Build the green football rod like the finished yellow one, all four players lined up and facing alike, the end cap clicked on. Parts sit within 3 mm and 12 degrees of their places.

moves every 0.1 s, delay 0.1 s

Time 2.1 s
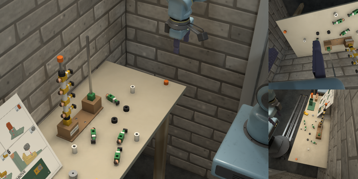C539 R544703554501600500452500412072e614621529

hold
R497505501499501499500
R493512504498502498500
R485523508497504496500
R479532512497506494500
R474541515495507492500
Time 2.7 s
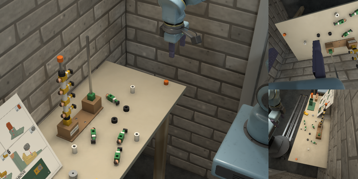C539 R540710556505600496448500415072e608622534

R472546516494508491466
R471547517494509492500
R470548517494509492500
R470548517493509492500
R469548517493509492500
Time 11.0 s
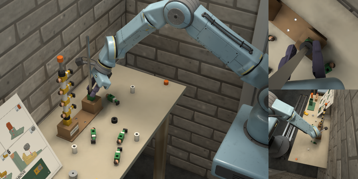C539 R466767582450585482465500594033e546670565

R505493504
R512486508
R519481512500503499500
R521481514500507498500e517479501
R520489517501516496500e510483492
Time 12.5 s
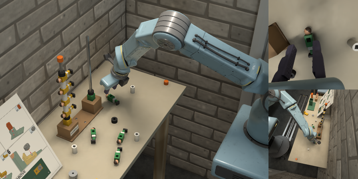C539 R488776597474593525570501572033e536672537

R500503499
hold
hold
R501509496500500500497
R501518493500501500500
R501521495
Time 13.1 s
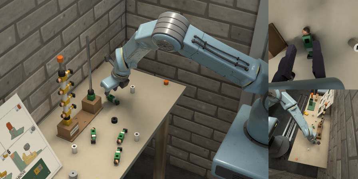C539 R489779597474593525570500571033e535674537

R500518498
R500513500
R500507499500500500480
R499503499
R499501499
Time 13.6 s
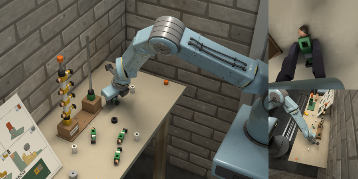C539 R489787595475593525571500570024e533678539

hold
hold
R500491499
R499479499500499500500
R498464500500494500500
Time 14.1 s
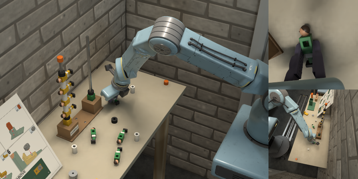C539 R489786595475593525571500570017e533678538

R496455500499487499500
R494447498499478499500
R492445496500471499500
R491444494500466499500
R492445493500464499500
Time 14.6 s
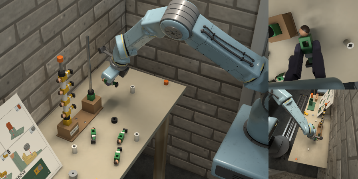C539 R486761594469594516546500589018e543662538

R492446493500464500500
R492446492499464500500
R492446490499463500500
R492447489500463500500
R491447489500462501500
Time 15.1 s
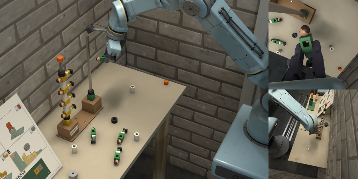C539 R482732589467594493479500598017e556649546

R491449489499463501500
R490451490499464500500
R489455490499465500500
R487468492499472500500
R486480495499480501500
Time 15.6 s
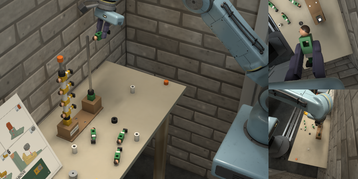C539 R477704583478594472422500562017e557651555

R486495497499489501500
R488504499
R493506500
hold
hold
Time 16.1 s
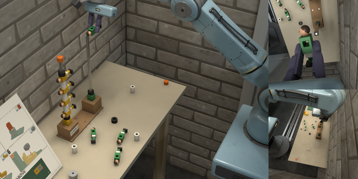C539 R471700582484593468411500546017e550660560

R494500501
R489501501
R489503501
R493502500
R496504500501500500500
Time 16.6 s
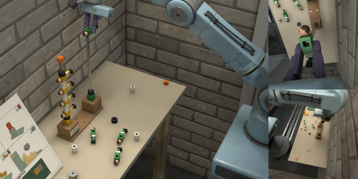C539 R467701582484593468411500546017e547666561

R499510500
R500517500
R500525500
R499536500
R500544500
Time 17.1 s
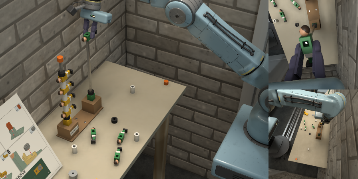C539 R466708583484593468411500546017e546666561

R500548500
R500549500
R500549500
R500548500
R500548500
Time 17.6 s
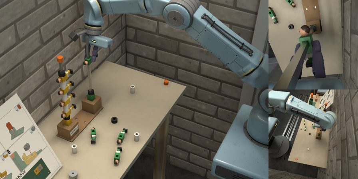C539 R466734582484593468411500546017e544669561

R500547500
R500544500
R500539500
R500528500
R500517500500500500510
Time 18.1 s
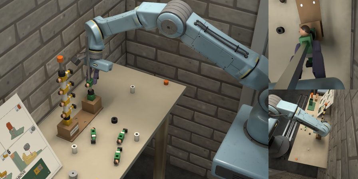C539 R466759582484594469411500546017e540678563

R500507501
hold
hold
hold
R499500500
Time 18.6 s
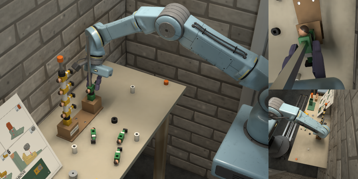C539 R466763583484593469411500546027e539681564

hold
hold
hold
R502492506
R504484513
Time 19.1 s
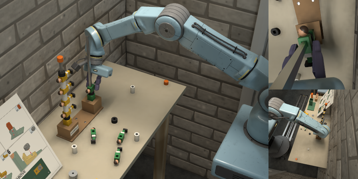C539 R466763583484594468411500546027e539681564

R508479521499502500500
R512480526498503501500
R523492530497506502500
R535507532495510503506e524485527
R543519530494510503500
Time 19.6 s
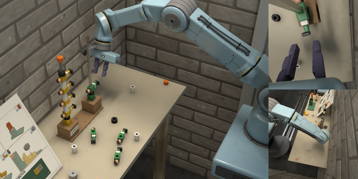C539 R475756596479592467415500552027e545676570

R547524525494509504500
R548527520495509504500
R548527519495508504500
R540525516496506503500
R529521511497505502500
